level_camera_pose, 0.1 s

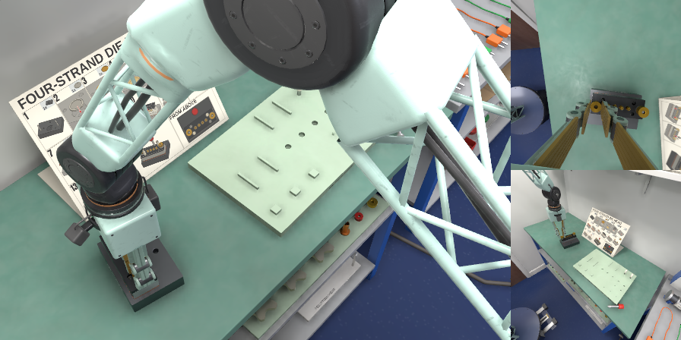R -208 935 492, 0 100 0, -54 0 84, 26. Camera 1041, 0 79 61, 100 0 0
R448734373500600500446500584026

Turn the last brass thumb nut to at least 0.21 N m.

R448734373500600500481500598000
